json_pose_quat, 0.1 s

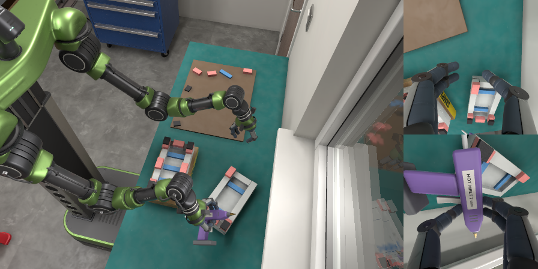R 678 -155 165, 48 29 -83, -20 96 22, 31, tips 0 -21 145, 12 27 146, -12 27 146. L 731 222 160, -1 0 -100, 93 -38 -1, 42, tips 0 30 145, 12 -29 146, -12 -29 146. Base. Camera 710 -520 1302, -12 53 -84, 97 23 1
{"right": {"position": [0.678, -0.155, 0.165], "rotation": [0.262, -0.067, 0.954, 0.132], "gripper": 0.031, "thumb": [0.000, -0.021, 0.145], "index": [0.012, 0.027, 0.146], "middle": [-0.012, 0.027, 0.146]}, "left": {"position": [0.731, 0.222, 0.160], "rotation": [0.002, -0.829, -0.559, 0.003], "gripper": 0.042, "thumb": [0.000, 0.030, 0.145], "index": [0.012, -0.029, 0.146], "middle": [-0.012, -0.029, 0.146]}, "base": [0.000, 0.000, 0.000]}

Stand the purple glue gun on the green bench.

{"right": {"position": [0.673, -0.198, 0.166], "rotation": [0.335, 0.110, 0.892, 0.282], "gripper": 0.017, "thumb": [0.000, -0.001, 0.136], "index": [0.012, 0.010, 0.141], "middle": [-0.012, 0.011, 0.142]}, "left": {"position": [0.731, 0.222, 0.161], "gripper": 0.041}}
